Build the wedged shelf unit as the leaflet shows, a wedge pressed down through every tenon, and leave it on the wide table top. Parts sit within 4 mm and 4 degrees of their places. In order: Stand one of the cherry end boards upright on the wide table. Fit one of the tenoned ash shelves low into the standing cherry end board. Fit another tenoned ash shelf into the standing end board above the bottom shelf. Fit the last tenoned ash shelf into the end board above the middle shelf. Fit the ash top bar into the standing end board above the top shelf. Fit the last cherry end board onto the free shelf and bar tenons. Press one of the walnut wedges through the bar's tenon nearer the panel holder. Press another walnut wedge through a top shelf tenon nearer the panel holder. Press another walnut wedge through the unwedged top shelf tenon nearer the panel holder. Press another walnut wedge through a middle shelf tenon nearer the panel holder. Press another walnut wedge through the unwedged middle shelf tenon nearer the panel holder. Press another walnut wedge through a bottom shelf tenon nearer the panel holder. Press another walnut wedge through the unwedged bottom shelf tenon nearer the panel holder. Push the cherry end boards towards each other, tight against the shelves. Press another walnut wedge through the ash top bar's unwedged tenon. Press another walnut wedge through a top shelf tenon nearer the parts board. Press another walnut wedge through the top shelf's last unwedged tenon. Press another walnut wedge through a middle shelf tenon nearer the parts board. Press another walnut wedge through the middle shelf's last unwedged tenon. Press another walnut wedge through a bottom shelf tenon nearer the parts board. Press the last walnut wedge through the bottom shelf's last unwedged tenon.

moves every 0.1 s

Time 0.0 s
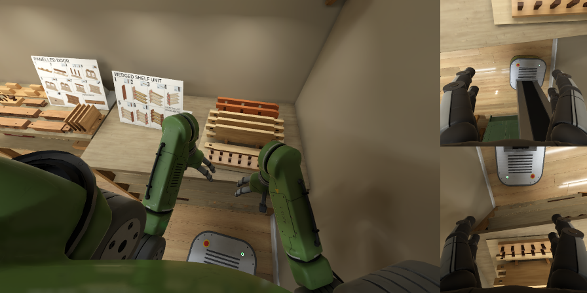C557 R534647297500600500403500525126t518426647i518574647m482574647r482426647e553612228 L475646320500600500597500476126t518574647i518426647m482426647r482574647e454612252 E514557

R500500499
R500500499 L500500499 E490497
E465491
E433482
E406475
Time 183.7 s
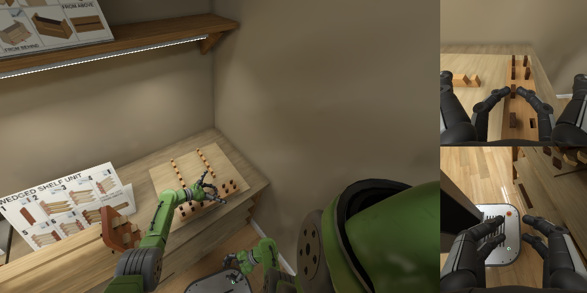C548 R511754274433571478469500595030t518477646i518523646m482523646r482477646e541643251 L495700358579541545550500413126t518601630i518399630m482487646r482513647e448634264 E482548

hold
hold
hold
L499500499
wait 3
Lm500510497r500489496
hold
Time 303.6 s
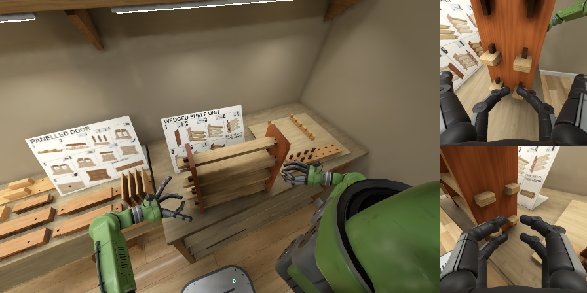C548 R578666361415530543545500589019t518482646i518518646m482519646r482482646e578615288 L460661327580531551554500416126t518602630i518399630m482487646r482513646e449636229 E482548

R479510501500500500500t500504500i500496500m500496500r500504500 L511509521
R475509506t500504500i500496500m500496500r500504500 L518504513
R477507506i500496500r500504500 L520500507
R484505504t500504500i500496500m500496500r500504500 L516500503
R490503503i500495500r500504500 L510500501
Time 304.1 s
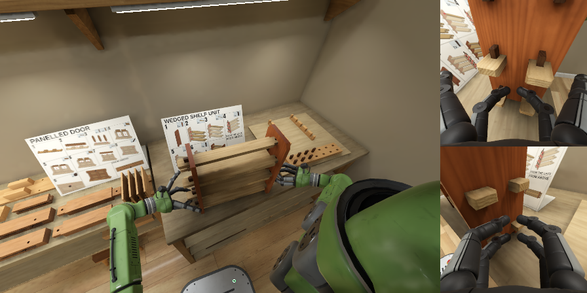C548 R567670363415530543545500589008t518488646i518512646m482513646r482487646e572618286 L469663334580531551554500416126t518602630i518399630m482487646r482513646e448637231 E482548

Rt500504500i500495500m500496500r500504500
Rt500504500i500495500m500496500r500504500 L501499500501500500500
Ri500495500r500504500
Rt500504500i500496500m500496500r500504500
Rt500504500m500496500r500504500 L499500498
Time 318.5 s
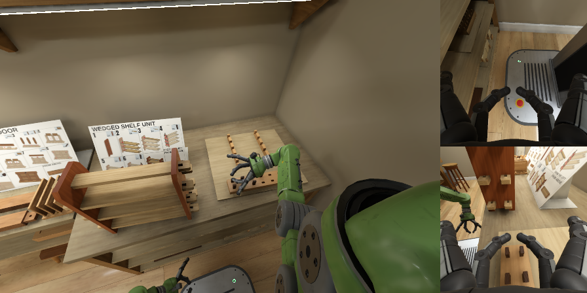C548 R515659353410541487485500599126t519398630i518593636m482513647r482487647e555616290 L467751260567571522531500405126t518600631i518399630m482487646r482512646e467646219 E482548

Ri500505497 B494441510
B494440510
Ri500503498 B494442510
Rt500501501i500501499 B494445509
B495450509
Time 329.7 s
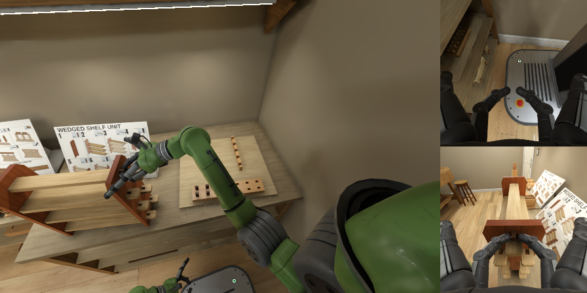C548 R424605324407535488487500599126t519398630i518601630m482516645r482486646e527615278 L467752260567571522531500405126t518600631i518399630m482487646r482512646e462646219 E482548

Rm500499501r500500501
Rm500497502
hold
hold
Rr500501500
Rm500499500
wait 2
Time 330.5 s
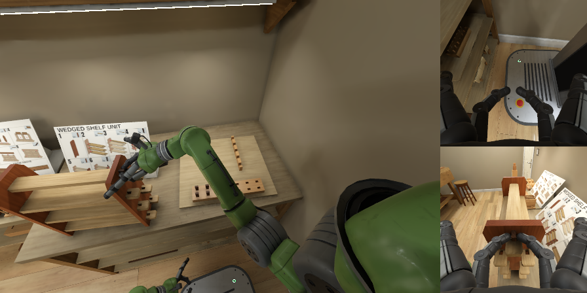C548 R424605324407535488487500599126t519398630i518601630m482513647r482487647e527615278 L467752260567571522531500405126t518600631i518399630m482487646r482512646e462646219 E482548

R505499500
R511498500e504504499 Le500499500
R522498502
R533500504
R541510509500500498500
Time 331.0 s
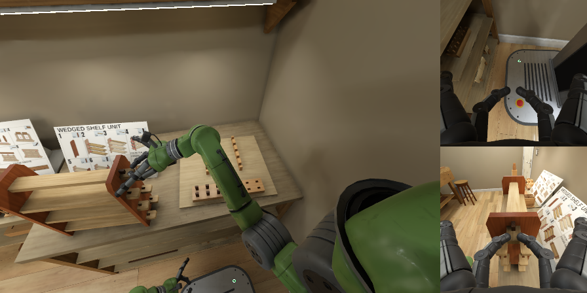C548 R433604325407535488487500599126t519398630i518601630m482513647r482487647e531617277 L467752260567571522531500405126t518600631i518399630m482487646r482512646e462646219 E482548

R545523514500500496500
R546536518500500495500
R545545520500499494500
R546548520499499495500
R548548518499499495500
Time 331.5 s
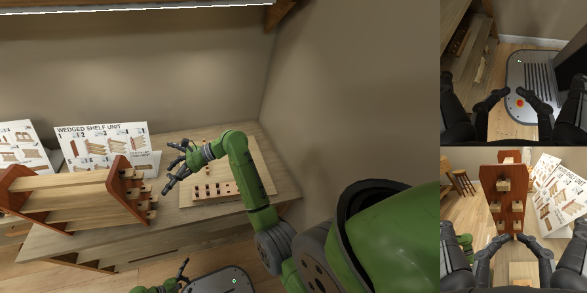C548 R457624335410542487487501599126t519398630i518601630m482513647r482487647e538620274 L467752260567571522531500405126t518600631i518399630m482487646r482512646e462646219 E482548

R551546515
R553545512500499498500
R554545509
R555543508500499500500
R555542505500500502500
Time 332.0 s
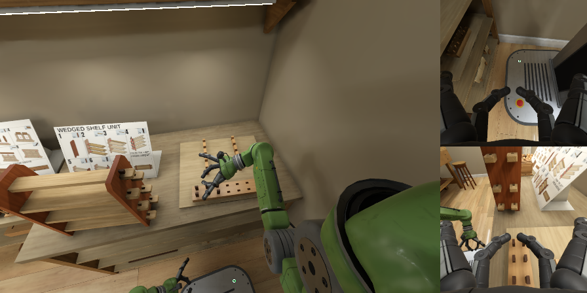C548 R482646341411544486485502599126t519398630i518601630m482513647r482487647e543624274 L467752260567571522531500405126t518600631i518399630m482487646r482512646e461646219 E482548

R551541503501500503500
R539538501501500502500
R525533500501500501500
R512524500
R503515500
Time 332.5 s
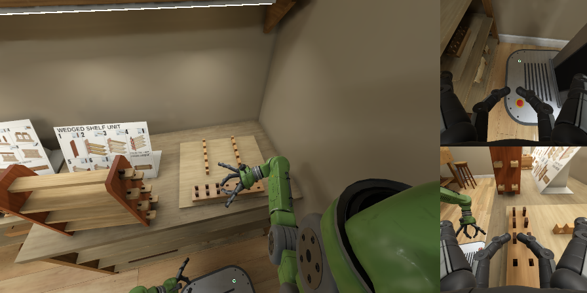C548 R503666342409540487485500599126t519398630i518601630m482513647r482487647e547628276 L467752260567571522531500405126t518600631i518399630m482487646r482512646e461646219 E482548

R500507499
hold
hold
hold
hold
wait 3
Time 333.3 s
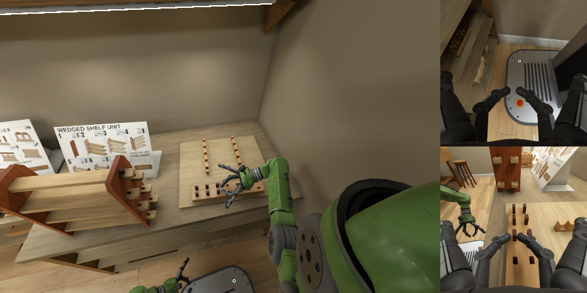C548 R503668342409540487485500599126t519398630i518601630m482513647r482487647e547629276 L467752260567571522531500405126t518600631i518399630m482487646r482512646e461646219 E482548

R496502500
R492505500
R491508499
R492510498500501500500
R494508499
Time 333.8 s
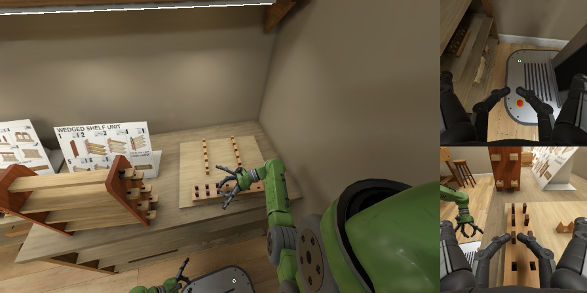C548 R500671343409540487486500599126t519398630i518601630m482513647r482487647e546630276 L467752260567571522531500405126t518600631i518399630m482487646r482512646e461646219 E482548

R497505499
R499502499
hold
R500500499
hold
Rm500491498r500509498
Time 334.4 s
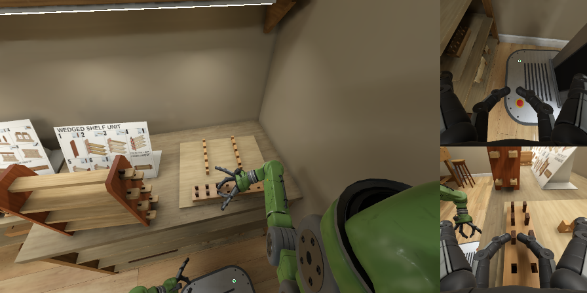C548 R499673343409540487486500599126t519398630i518601630m482513647r482487647e546631276 L467752260567571522531500405126t518600631i518399630m482487646r482512646e461646219 E482548

Rm500490496r500511496
Rm500490496
Rm500485493r500515493
hold
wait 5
R500494499
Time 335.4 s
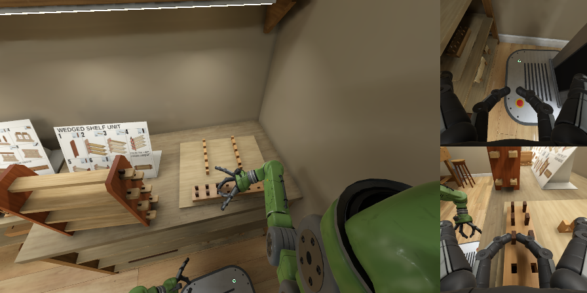C548 R499673343409540487486500599126t519398630i518601630m482510646r482490646e546631276 L467752260567571522531500405126t518600631i518399630m482487646r482512646e461646219 E482548

R499488499
R496481499
R489474500501500502500
R474467503502500505500
R459463504502501508500
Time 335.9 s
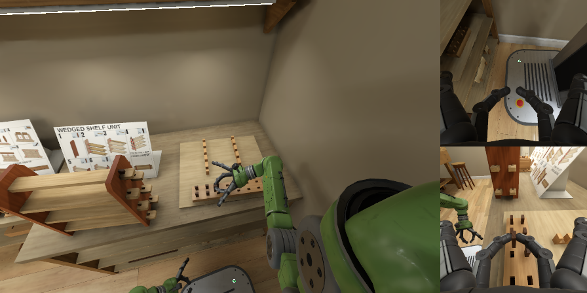C548 R493662343408538488486498599126t519398630i518601630m482510646r482490646e545628275 L467752260567571522531500405126t518600631i518399630m482487646r482512646e461646219 E482548

R450459503501501510500
R447457501501501512500
R446454497500501513500
R447453493500501514500
R450452490499501514500
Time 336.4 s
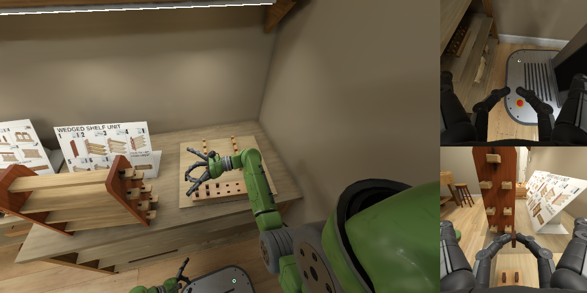C548 R465638343402518490489495599126t519398630i518601630m482510646r482490646e541627274 L467752260567571522531500405126t518600631i518399630m482487646r482512646e462646219 E482548

R452452487498500514500
R454452483498500515500
R456454482497500514500
R461467484497499510500
R466480488499499507500
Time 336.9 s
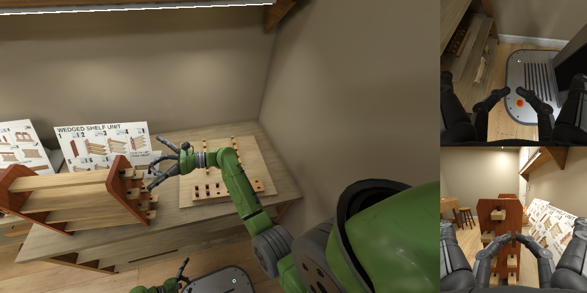C548 R440614335401496488489497599126t519398630i518601630m482510646r482490646e536626274 L467752260567571522531500405126t518600631i518399630m482487646r482512646e462646219 E482548

R474493493499500504500
R481500497
R487502498
R492502498
hold
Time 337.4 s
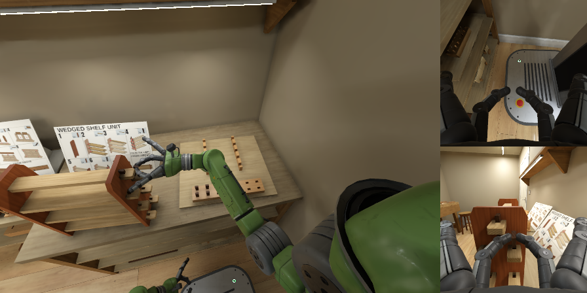C548 R430613333401492488488498599126t519398630i518601630m482510646r482490646e533626275 L467752260567571522531500405126t518600631i518399630m482487646r482512646e462646219 E482548

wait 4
R501499499
hold
hold
R500500499500501499500
R499501499500501497500
R497501499501501494500
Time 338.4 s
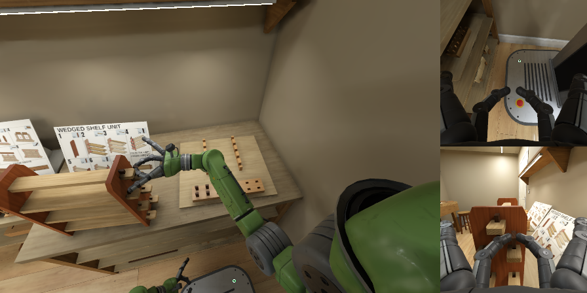C548 R430613333401494489490498599126t519398630i518601630m482510646r482490646e533626275 L467752260567571522531500405126t518600631i518399630m482487646r482512646e462646219 E482548

R496501498501500492500
R494500498501500490500
R493500499502500488500
R494498499502500487500
R494498498502500487500
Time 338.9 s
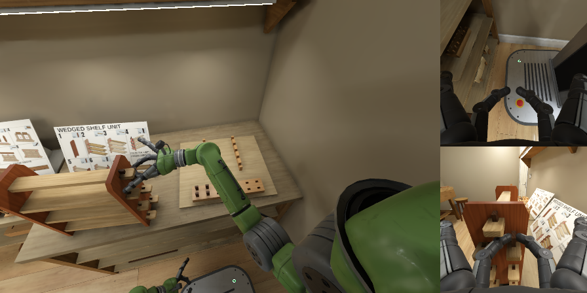C548 R427614333401513490489497599126t519398630i518601630m482510646r482490646e531622277 L467752260567571522531500405126t518600631i518399630m482487646r482512646e462646219 E482548

R494499498501500487500
R495501499501501489500
R496501499501501492500
R497501498501500495500
hold
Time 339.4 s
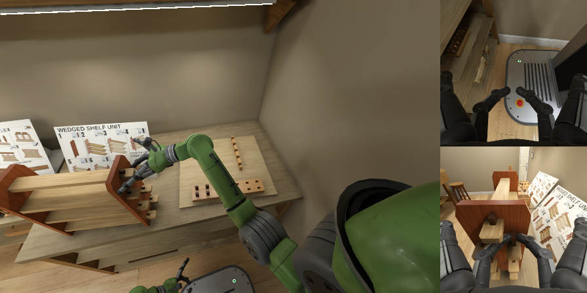C548 R424615333405530491489498599126t519398630i518601630m482510646r482490646e528618279 L467752260567571522531500405126t518600631i518399630m482487646r482512646e462646219 E482548

hold
hold
R500500499500500498500
R499500499500499497500
R498500499500499496500
R498501499501499495500
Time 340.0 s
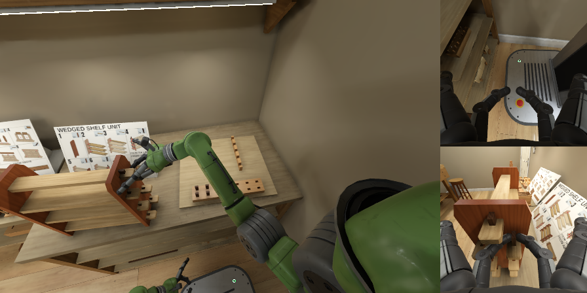C548 R423615333406534490488498599126t519398630i518601630m482510646r482490646e527616281 L467752260567571522531500405126t518600631i518399630m482487646r482512646e462646219 E482548

R498503499501499495500
R499504499
R500506499
R501507499
R501507499500500501500
